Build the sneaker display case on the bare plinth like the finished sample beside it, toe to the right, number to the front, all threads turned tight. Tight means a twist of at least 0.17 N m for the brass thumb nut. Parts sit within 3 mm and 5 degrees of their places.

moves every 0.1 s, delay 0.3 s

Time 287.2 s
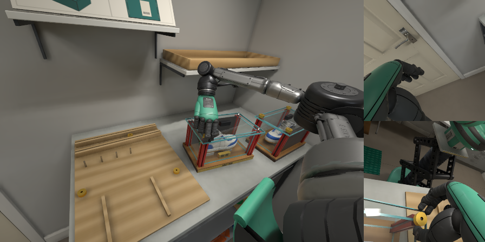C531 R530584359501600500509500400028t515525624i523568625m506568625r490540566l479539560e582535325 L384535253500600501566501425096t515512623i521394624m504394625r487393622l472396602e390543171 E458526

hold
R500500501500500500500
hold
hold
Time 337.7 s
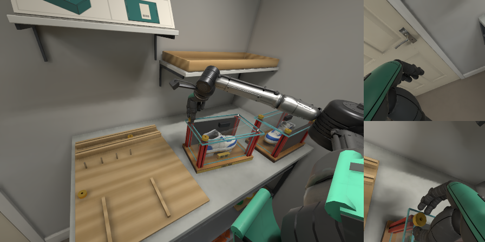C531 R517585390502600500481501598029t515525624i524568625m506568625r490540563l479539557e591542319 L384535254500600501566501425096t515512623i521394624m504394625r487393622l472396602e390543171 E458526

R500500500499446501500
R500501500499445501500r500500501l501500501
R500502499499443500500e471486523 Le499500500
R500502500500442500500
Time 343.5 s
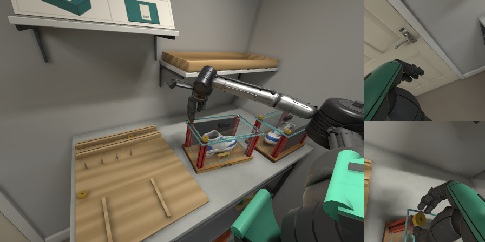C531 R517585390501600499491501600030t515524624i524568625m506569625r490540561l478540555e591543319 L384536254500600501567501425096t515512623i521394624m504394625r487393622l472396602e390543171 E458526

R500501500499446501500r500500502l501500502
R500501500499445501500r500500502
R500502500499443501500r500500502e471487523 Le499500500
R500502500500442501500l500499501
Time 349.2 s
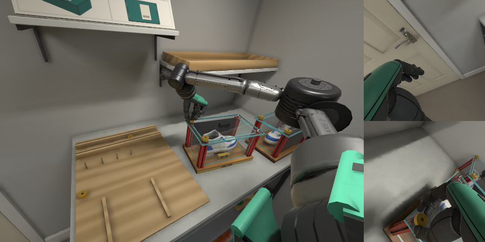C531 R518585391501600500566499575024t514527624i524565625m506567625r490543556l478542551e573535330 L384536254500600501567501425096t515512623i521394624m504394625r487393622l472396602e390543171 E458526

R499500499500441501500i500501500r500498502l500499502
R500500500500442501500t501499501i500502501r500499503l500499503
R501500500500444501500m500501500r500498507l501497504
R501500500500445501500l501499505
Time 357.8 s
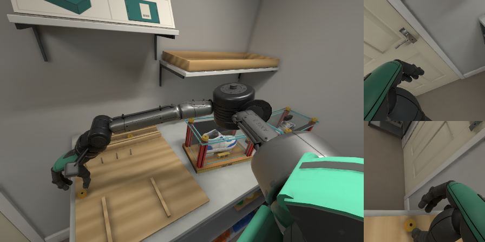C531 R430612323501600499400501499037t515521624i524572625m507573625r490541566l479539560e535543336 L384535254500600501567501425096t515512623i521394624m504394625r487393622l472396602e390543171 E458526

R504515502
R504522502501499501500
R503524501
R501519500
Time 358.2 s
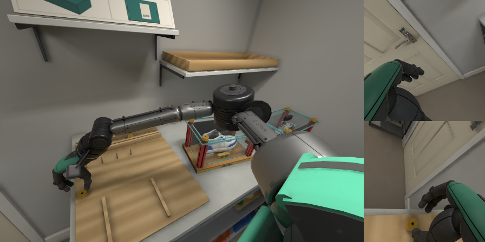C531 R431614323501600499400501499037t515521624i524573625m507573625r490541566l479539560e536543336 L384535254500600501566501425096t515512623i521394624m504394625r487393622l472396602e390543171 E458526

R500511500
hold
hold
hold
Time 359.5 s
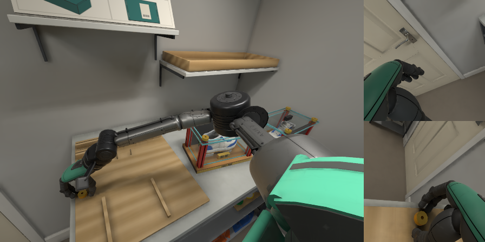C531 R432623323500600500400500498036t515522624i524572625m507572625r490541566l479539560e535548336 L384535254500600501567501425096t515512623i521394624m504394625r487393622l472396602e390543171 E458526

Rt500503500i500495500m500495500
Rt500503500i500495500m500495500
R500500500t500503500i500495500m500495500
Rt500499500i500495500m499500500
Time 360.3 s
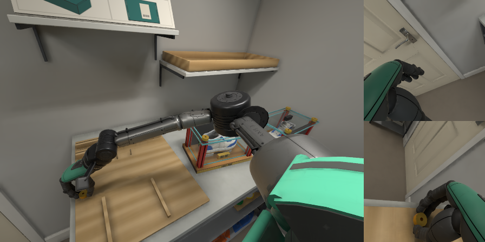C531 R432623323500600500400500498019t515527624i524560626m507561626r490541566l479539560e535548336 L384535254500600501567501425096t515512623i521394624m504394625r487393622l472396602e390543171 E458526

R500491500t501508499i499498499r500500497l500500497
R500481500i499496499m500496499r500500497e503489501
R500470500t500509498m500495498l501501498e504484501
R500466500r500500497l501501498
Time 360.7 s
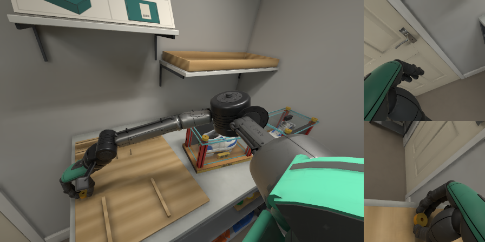C531 R432623323500600500400500498018t515528624i524560626m506561625r490541564l479539558e535548336 L384535254500600501567501425096t515512623i521394624m504394625r487393622l472396602e390543171 E458526

R500471500r500500497l501501498
R500483500l500500498
R500493500m499495498r500501497l500500498
R500498500
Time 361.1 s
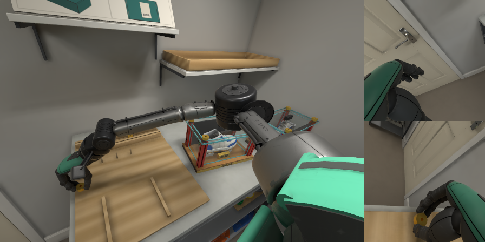C531 R432613323500600500400500498018t516528625i524560626m507561626r490541561l479540556e537543336 L384535253500600501567501425096t515512623i521394624m504394625r487393622l472396602e390542171 E458526

hold
Rr499501499l500501499
L500499499
L496497496
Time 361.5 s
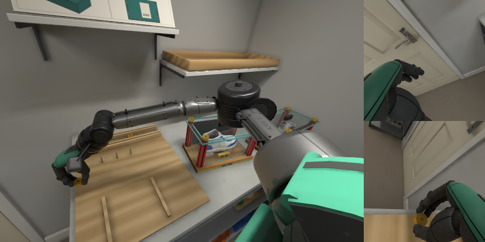C531 R432608323500600500400500498018t516528625i524560626m506561626r490541558l479540553e538541336 L384535253500600501566501425096t515512623i521394624m504394625r487393622l472396602e390542171 E458526

L490495491
L480490482
L471486474
L465483469
L463482467
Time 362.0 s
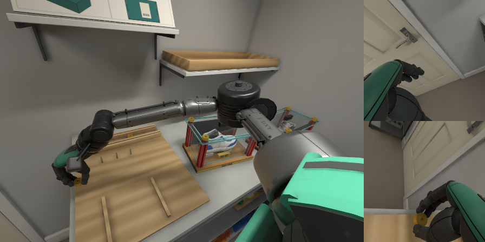C531 R432608323500600500400500498018t516528625i524560626m506561626r490542557l478541552e538541336 L382534252500600501566501425096t515512623i521394624m504394625r487393622l472396602e390542170 E458526

L464482467
L466483468
L474487475
L483492484
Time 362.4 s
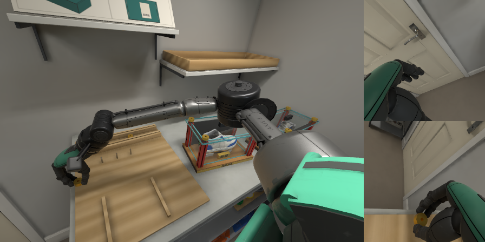C531 R432608323500600500400500498018t516528625i524560626m506561626r490542557l478541552e538541336 L370528241500600501566501425096t515512623i521394624m504394625r487393622l472396602e392541164 E458526

L492496492
hold
Rt499508498r500501499l500500499
hold
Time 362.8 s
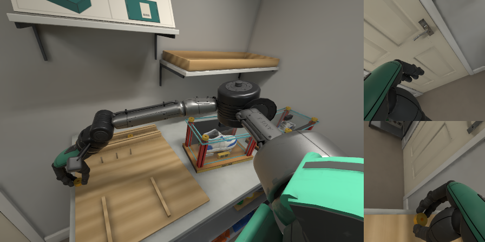C531 R432608323500600500400500498018t516528625i524560626m506561626r490542557l478541552e538541336 L359523231500600501566501425096t515512623i521394624m504394625r487393622l472396602e393540163 E458526

hold
B500497497
B500488488
B500473475
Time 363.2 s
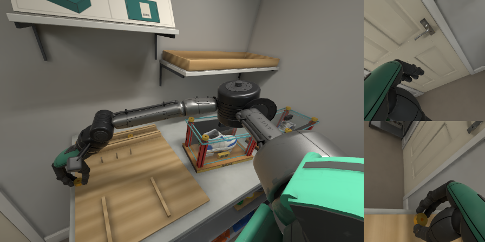C531 R432608323500600500400500498018t515528625i523560626m506561626r490543556l478541552e538541336 L358523230500600501566501425096t515512623i521394624m504394625r487393622l472396602e393540162 E458526

B500459462
B499448452
B498442446
B498442446
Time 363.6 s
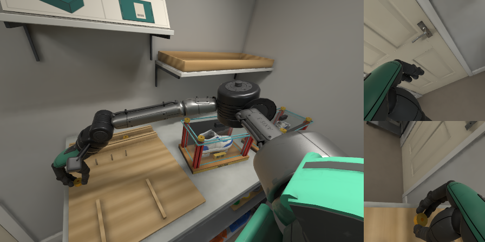C531 R432608323501600500400501498018t515528625i523560626m506561626r490543556l478541551e539541338 L358523230500600502567501425096t515512623i521394624m504394625r487393622l472396602e395540164 E458526

B498447450
B499457459
B500470470
B500485485
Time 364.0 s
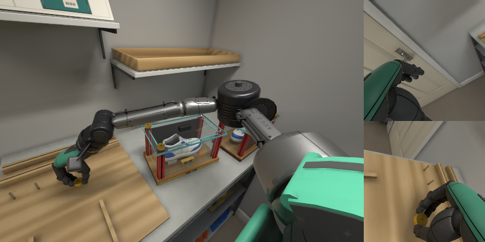C532 R432608323500600499400500498018t515528625i523560626m506561626r490543556l478541551e537541335 L358522230500600501566501425096t515512623i521394624m504394625r487393622l472396602e393540161 E458526

L495502496
R497499496
hold
hold
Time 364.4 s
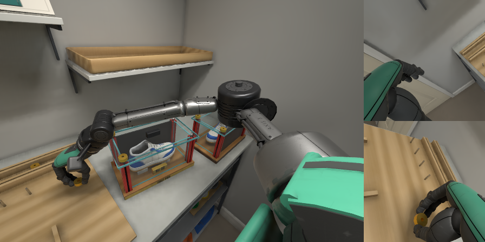C532 R431608323500600499400500498018t515528625i523560626m506561626r490543556l478541551e537541335 L358522230499600500566501425096t515512623i521394624m504394625r487393622l472396602e392540161 E458526

hold
hold
hold
hold
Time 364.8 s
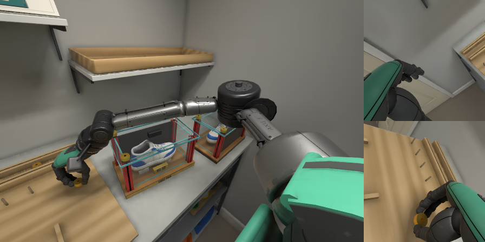C531 R432608323501600500400501498018t515528625i523560626m506561626r490543556l478541551e538541336 L358523230500600501567501425096t515512623i521394624m504394625r487393622l472396602e394540163 E458526

hold
hold
R504492502500497500500
R509483504500494500500
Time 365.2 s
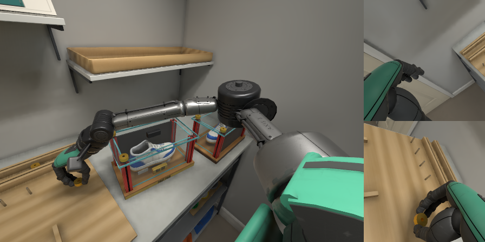C531 R432608323500600500400500498018t515528625i523560626m506561626r490543556l478541551e538541336 L358523230500600501566501425096t515512623i521394624m504394625r487393622l472396602e393540162 E458526

R517468507500490500500
R524459509500486500500
R529451513500484500500t501509498
R532451515499483500500t501510497m500494497
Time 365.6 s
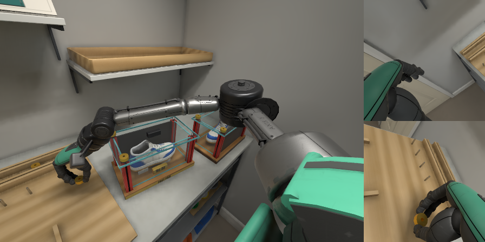C531 R433605324500600500400500494018t515528625i523560626m506561626r490543556l478541551e540540336 L358523230500600501566501425096t515512623i521394624m504394625r487393622l472396602e393540162 E458526

R536455519499482499500t501512497i500495498l500501500e525494497
R541462523500480499500m500493497e526496496
R546472526500481499500e527498495
R550480527499482499500e528501494
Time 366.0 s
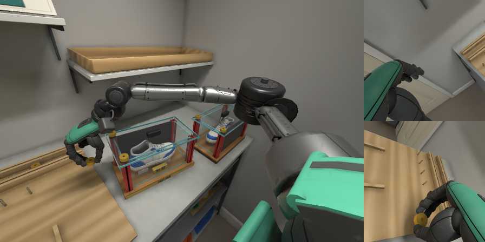C531 R444588328500600500403500474017t515528624i523560626m506561625r490543556l478541551e551538336 L358523230500600501566501425096t515512623i521394624m504394625r487393622l472396602e393540162 E458526

R553486528499483499500e525503494
R554489528500483499500e525504493
R554492528500484499500e522504493
R554493527499485499500e519502493
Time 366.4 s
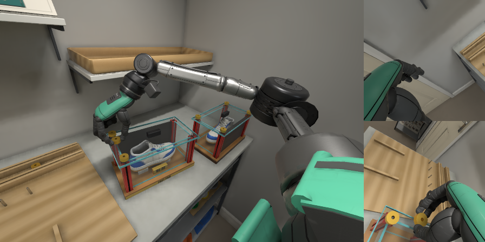C531 R461576338500600500413500451017t515528624i524559625m506561625r490543556l478542551e561537334 L358523230500600501566501425096t515512623i521394624m504394625r487393622l472396602e393540162 E458526

R555494527499485499500e516501494
R556496527500484499500e514501494
R556500527500484499500e510502496
R554504527500484499500
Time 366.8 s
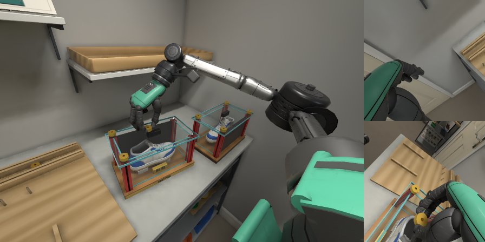C531 R482572349500600500426500433017t515528624i524559625m506561625r490543556l478542551e571539331 L358522230500600501566501425096t515512623i521394624m504394625r487393622l472396602e393540162 E458526

R550513524500484499500
R545522520500484499500
R530524514500487498500
R516522508500492498500
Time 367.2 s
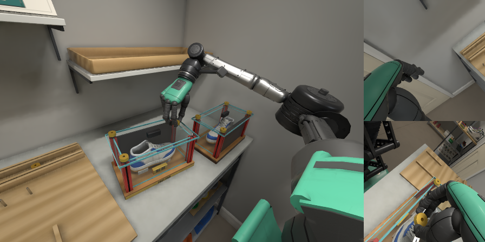C531 R504572360500600500442500418017t515528624i524559625m506561625r490543556l478542551e576540329 L358523230500600501566501425096t515512623i521394624m504394625r487393622l472396602e393540162 E458526

R505513503500496499500
Rt501509498i499498500m500495499
hold
Ri499497499
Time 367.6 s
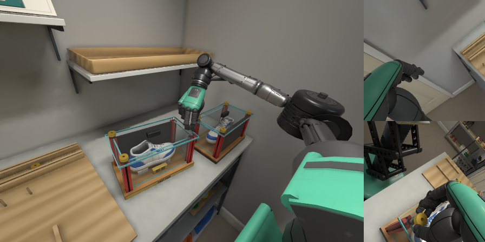C531 R517580366501600499457500410017t515528624i524559625m506561625r490543556l478542551e577542328 L358523230500600501566501425096t515512623i521394624m504394625r487393622l472396602e393540162 E458526

Rt501508498
R500500499
R500500496501500500500
R501500494
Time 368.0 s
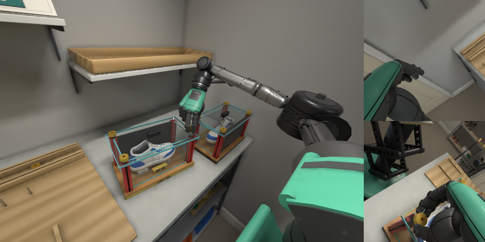C531 R517582366501600499458500409017t515529624i524560626m507561626r490543556l478542551e577542328 L358523230500600501566501425096t515512623i521394624m504394625r487393622l472396602e393540162 E458526

R501501495
R501504498
R500506500
R500506500
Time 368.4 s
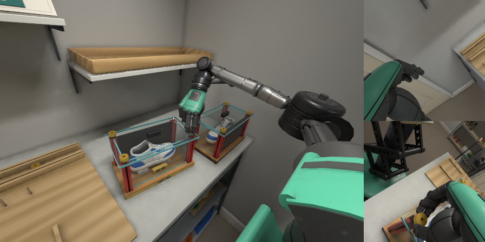C531 R517582364501600500458501409017t516528624i524560625m507561626r490543556l478542551e578542328 L358523230500600501566501425096t515512623i521394624m504394625r487393622l472396602e393540162 E458526

R500499500
Rt500510497m499494497
hold
hold
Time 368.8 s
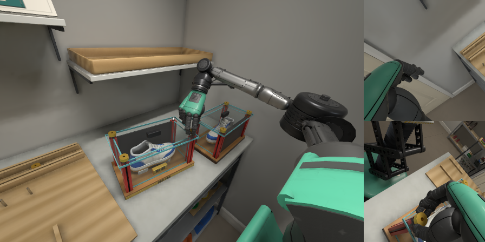C531 R517583364501600500458501409017t516528624i524560625m507561626r490543556l478542551e579542328 L358523230500600501566501425096t515512623i521394624m504394625r487393622l472396602e393540162 E458526

hold
hold
R500500500501501500500t499508498i499497499m500495498
R500501500
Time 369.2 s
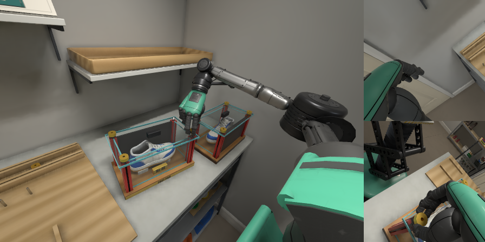C531 R517583364501600500458500409017t516528624i524560625m506561625r490543556l478542551e579542327 L358523230500600501566501425096t515512623i521394624m504394625r487393622l472396602e393540162 E458526

R499501499
R499500498
R500500498
R501500498
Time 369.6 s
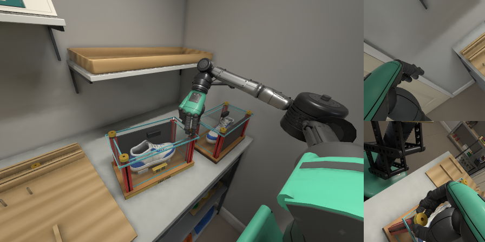C531 R517583364501600501458501409017t516528624i524560625m506561625r490543556l478542551e579542327 L358523230500600501566501425096t515512623i521394624m504394625r487393622l472396602e393540162 E458526

R502501499t500511498
Rt500512497i500497499m500494497
Rt500513497
R499501500
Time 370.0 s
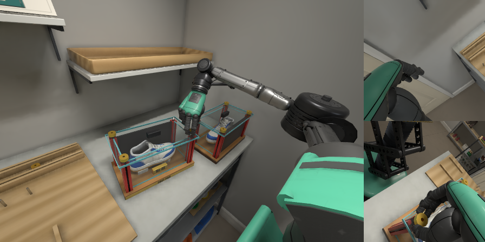C531 R517583364501600501457501410017t515528624i524559625m506560625r490543556l478542551e579543327 L358523230500600501566501425096t515512623i521394624m504394625r487393622l472396602e393540162 E458526

Ri499497499m500494498
Rt501512497
hold
hold
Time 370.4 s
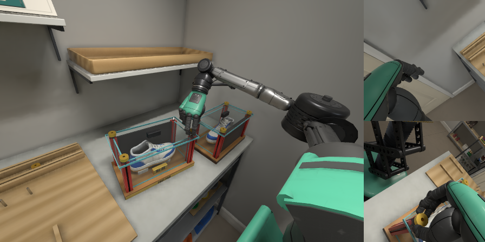C531 R518583364501600501458501409017t515528624i524559625m506560625r490543556l478542551e579543327 L358523230500600501566501425096t515512623i521394624m504394625r487393622l472396602e393540162 E458526

R500502499
R500504499
R500505499
hold
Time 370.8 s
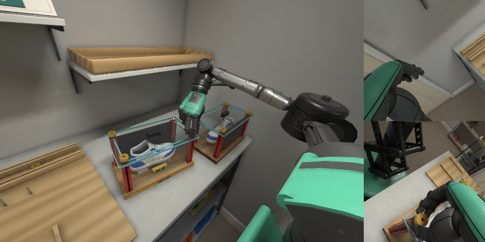C531 R517583364501600501457501410017t515528624i524559625m506560625r490543556l478542551e579543327 L358523230500600501566501425096t515512623i521394624m504394625r487393622l472396602e393540162 E458526

R500501499500500501500
hold
hold
R500500499500510500500
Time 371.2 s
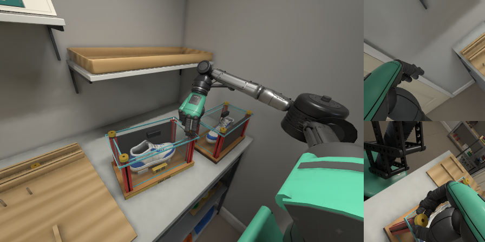C531 R517585364501600501457501410017t515527624i523558625m506560625r490543556l478542551e579543327 L358523230500600501566501425096t515512623i521394624m504394625r487393622l472396602e393540162 E458526

R500499500500521500500t502520494i500496499m499492496
R500499500500536500500t502523492i499494498m499490495
R500500500500548501500t502524492m499489495
R500499500500554501500t502523493i499493498
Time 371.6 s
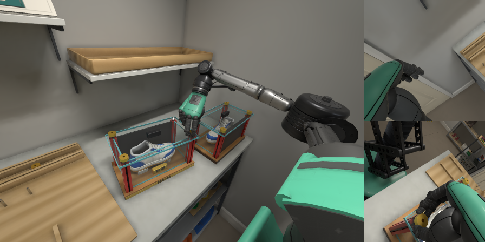C531 R517585364500600501454501411017t515527624i523558625m506560625r490543556l478542551e580543326 L358523230500600501566501425096t515512623i521394624m504394625r487393622l472396602e393540162 E458526

R500499500500556501500t502522493i499493498
R500499500500556501500
R500500500500556502500e530502467
R501500500501556501500
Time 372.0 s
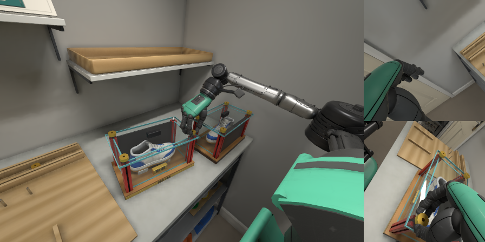C531 R517585364501600501412501452015t514529624i524558625m505561625r490543556l478542551e592544318 L358523230500600501566501425096t515512623i521394624m504394625r487393622l472396602e393540162 E458526

R501499500501556501500
R501500500501555501500i498492497m500486494
R501500500500554501500
R501500500500554501500e497502506
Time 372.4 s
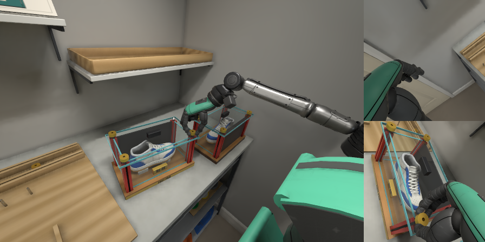C531 R517585364501600500403501526015t514530624i524558625m505562626r490543556l478542551e603544306 L358523230500600501566501425096t515512623i521394624m504394625r487393622l472396602e393540162 E458526

R502500500500555500500
R502499500501556500500
R502500500500556500500
R502500499500556500500
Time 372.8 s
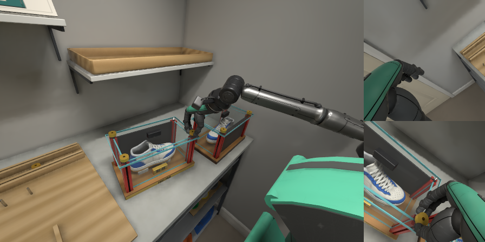C531 R517585364500600500446500584015t515531624i524559625m506562626r490543556l478542551e605543303 L358523230500600501566501425096t515512623i521394624m504394625r487393622l472396602e393540162 E458526

R502500499500555500500
R502499499500543499500t501519493i498489496
R502499498500529499500
R502499498500520499500
